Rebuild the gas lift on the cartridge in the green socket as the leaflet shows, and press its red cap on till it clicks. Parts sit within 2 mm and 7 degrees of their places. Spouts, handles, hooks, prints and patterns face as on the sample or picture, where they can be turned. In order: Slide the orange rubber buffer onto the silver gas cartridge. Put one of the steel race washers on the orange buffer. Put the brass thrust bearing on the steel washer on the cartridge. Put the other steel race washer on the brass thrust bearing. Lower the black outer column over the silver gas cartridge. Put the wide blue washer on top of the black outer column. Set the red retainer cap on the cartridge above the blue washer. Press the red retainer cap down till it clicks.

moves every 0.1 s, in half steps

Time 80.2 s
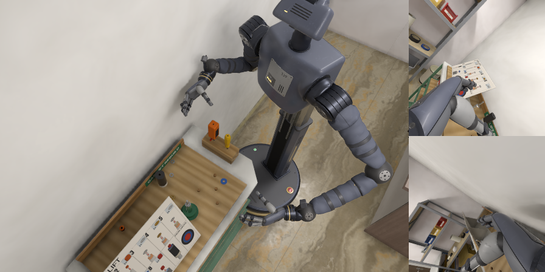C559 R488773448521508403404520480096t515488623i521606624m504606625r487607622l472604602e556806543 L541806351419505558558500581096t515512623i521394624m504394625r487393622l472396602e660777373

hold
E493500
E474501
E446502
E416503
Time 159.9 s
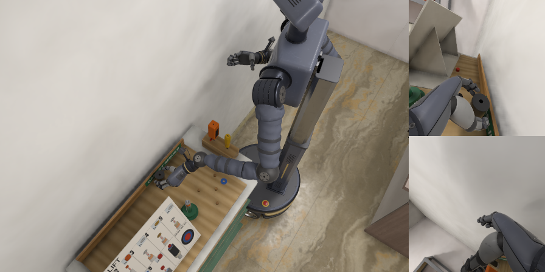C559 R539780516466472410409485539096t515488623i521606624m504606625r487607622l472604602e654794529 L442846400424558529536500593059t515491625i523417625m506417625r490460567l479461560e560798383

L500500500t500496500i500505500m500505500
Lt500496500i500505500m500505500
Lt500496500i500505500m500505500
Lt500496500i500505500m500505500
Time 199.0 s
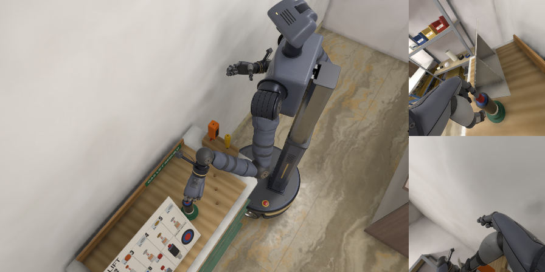C559 R539798516466472410409485539096t515488623i521606624m504606625r487607622l472604602e654812529 L477825369486599502531503595018t515477624i515430625m507457574r490460566l479461559e557825399

L500516500
L500522500
L500526500i499500500
L500532500
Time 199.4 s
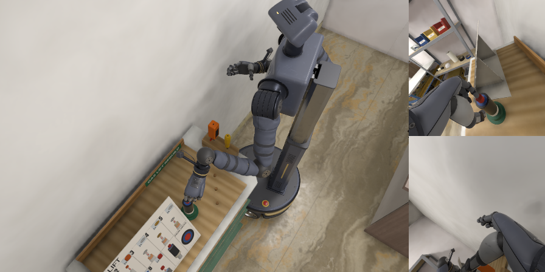C559 R540798516466472410409485539096t515488623i521606624m504606625r487607622l472604602e654812529 L478825368485599500531505595018t515477624i515430625m507457574r490460566l479461559e558825400

L498532499
hold
Li499500501
hold
L499530502
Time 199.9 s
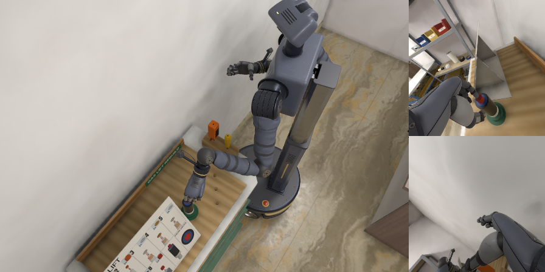C559 R540798516466472410409485539096t515488623i521606624m504606625r487607622l472604602e654812529 L477825368484599499531506595018t515477624i515430625m507457574r490460566l479461559e558825400

L499536502i500500502
L500542500i500500502
L500544500
hold
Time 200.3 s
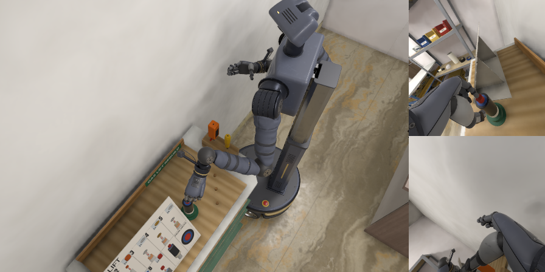C559 R540798517466472410409485539096t515488623i521606624m504606625r487607622l472604602e654812529 L478825368483599498531507595018t515477624i515429626m507457574r490460566l479461559e559825401

hold
hold
L498532499
L497520501
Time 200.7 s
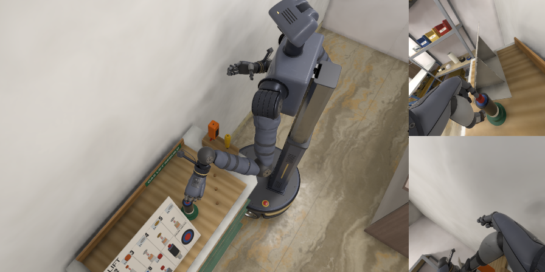C559 R540798516466472410409485539096t515488623i521606624m504606625r487607622l472604602e654812529 L478825369484599498531507595019t515477624i515429626m507457574r490460566l479461559e559826400

L498506499
L497496497
L494492489
L493492480i500500499
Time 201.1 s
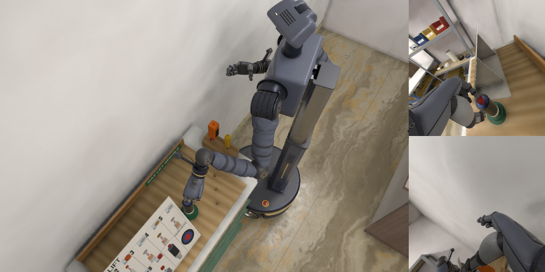C559 R539798516466472410409485539096t515488623i521606624m504606625r487607622l472604602e654812529 L477824368486599501531503595018t515477624i515429627m507457574r490460566l479461559e556825399

L494502478
L493514480e504494491
R500500500 L495522487
L498522495
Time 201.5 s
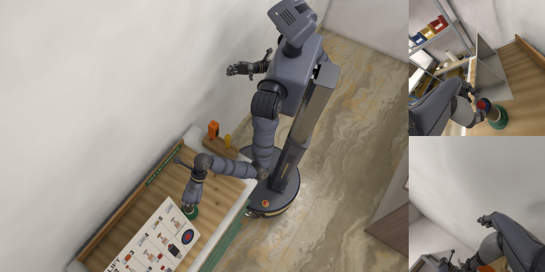C559 R539798516466472410409485539096t515488623i521606624m504606625r487607622l472604602e654812529 L475827363487599502531502595018t515477624i515430625m507457574r490460566l479461559e556824397

L500516500
hold
hold
Lt500496500i500505500
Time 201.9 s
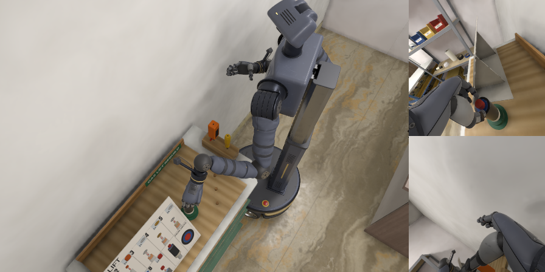C559 R539798516466472410409485539096t515488623i521606624m504606625r487607622l472604602e654812529 L475828364487599502531502595018t515477624i515430625m507457574r490460566l479461559e557825398

Lt500495500
Li500506500
Lt500496500i500506500
Lt500496500i500506500
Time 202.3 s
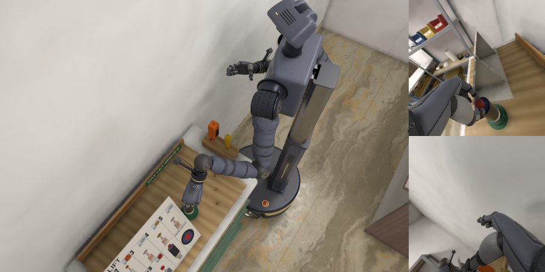C559 R539798516466472410409485539096t515488623i521606624m504606625r487607622l472604602e654812529 L475828364487599502531502595009t515471624i515437626m507457574r490460566l479461559e557825398

Lt500496500i501506500
Lt500498499i501504498m500500499
Lt500497499i501505498m500500497r500499498l500500498
Lr500500497
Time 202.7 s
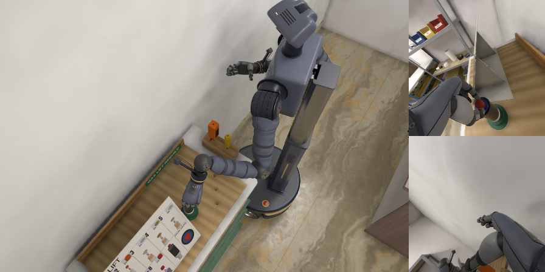C559 R539798516466472410409485539096t515488623i521606624m504606625r487607622l472604602e654812529 L475828363487599502531502595009t515471624i516439625m507457573r490460565l479461559e557825398

Lt500496499i500504499m500500497r500500497l500500497
Lm500500497r500500497
hold
Lm500500498r500499498l500499499
hold
L500498500
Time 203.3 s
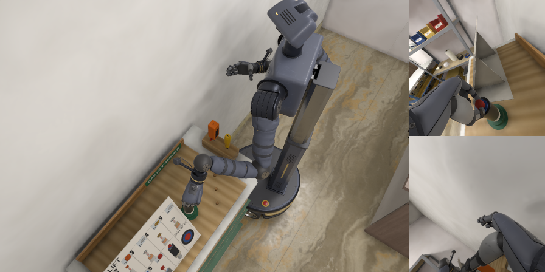C559 R539798516466472410409485539096t515488623i521606624m504606625r487607622l472604602e654812529 L475829363487599502531502595009t515471624i515438625m507457569r490459561l478460555e557825398

L500496500
L500494500
L500492500
hold
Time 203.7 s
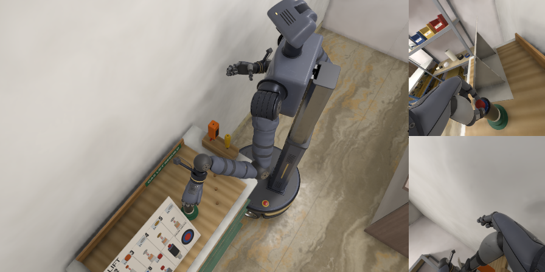C559 R539798516466472410409485539096t515488623i521606624m504606625r487607622l472604602e654812529 L475828363487599502531502595009t515471624i515438625m507457569r490459561l478460555e556825398

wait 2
L500500500t500498500i500502500
L500502500t500501500i500499500
Lt500501500i500498500
L502498501t500503500i500497500
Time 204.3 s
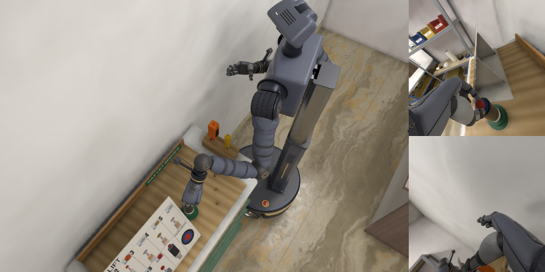C559 R539798516466472410409485539096t515488623i521606624m504606625r487607622l472604602e654812529 L475828363486599502531502595011t515472624i515437626m507457569r490459561l478460555e556825398

L502486501t500504500i500496500
L500472500t500508500i499491500m500500501r500500501l500500501
L503460499501498503500t500514500i499484500m500500502r500500502l500501502
L507456499503494508500t500521500i500478500l501501503
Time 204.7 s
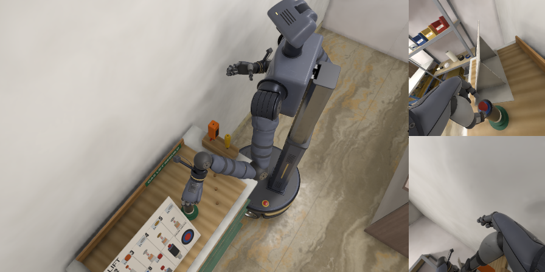C559 R539798516466472410409485539096t515488623i521606624m504606625r487607622l472604602e654812529 L476822363486599502530502595024t515481625i515427626m507457570r490459562l478460556e554824397

L513458499507488516500t500525500i500475500m499500504r500500502
L519462497509484521500t501524499i501477499r500500502l500500502
L521468496507482525500t501516498i501484497r500500502
L523472496506482526500m500500501r500500502l500500501
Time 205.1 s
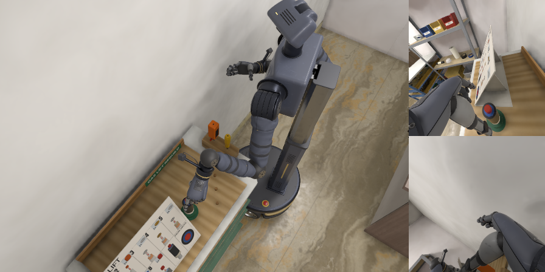C559 R539798516466472410409485539096t515488623i521606624m504606625r487607622l472604602e654812529 L479814363471596505520501598068t515510624i515398625m506457573r490459564l478461559e552825400

L525476497506484522500e512508522
L523480496504488517500r500501501
L517492496501494509500
L510504497501498503500
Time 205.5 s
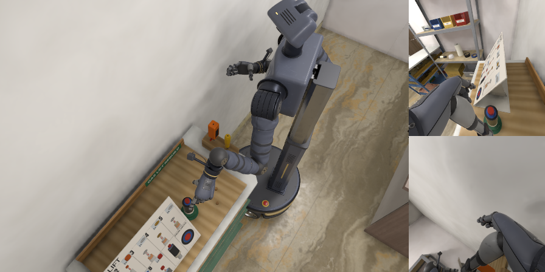C559 R539798516466472410409485539096t515488623i521606624m504606625r487607622l472604602e654812529 L483810362458591505511500599070t515512623i516398625m506457574r490460566l479461559e555827404

L505506498
L503502499500500500500
hold
hold
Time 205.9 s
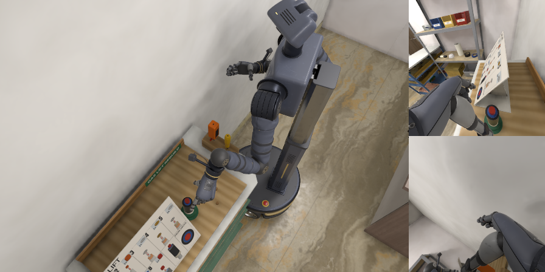C559 R539798516466472410409485539096t515488623i521606624m504606625r487607622l472604602e654812529 L484810362458591505510500599070t516512623i516398625m506457574r490460566l479461559e556827405

hold
hold
hold
hold
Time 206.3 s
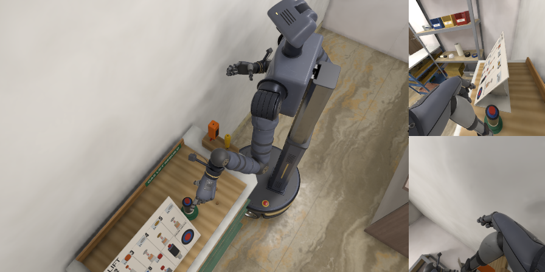C559 R539798516466472410409485539096t515488623i521606624m504606625r487607622l472604602e654812529 L484810362458591505510500599070t516512623i516398625m506457574r490460566l479461559e556827405

hold
hold
hold
hold
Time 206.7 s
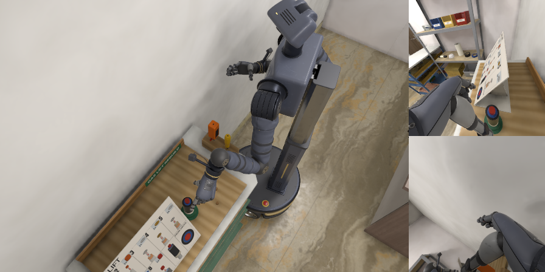C559 R539798516466472410409485539096t515488623i521606624m504606625r487607622l472604602e654812529 L484810362458591505511500599070t516512623i516398625m506457574r490460566l479461559e556827405

done
